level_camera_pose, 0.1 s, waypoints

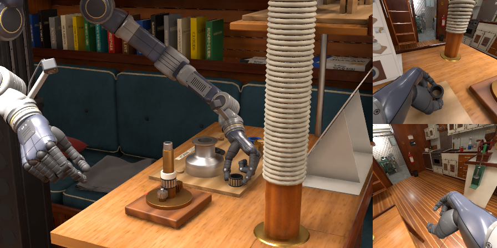R -194 357 875, 71 71 5, 6 1 -100, 20, tips 15 23 124, 15 71 125, 6 43 74, -10 41 66, -21 39 59. L 129 551 1294, -33 80 -50, -83 1 56, 22, tips 15 -21 124, 15 -72 125, 7 -44 74, -10 -40 66, -21 -39 59. Base. Camera 1440, 0 29 96, 100 1 0
R452589469571571505506501400020t500500500i500500500m500500500r500500500l500500500 L532638574467580450417501556022t500500500i500500500m500500500r500500500l500500500 B500500500

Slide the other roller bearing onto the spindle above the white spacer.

R452589469571571505507500400019m500500501 L532638574466580450417500556006t501483496i502516496m500500497r500500497l501500497
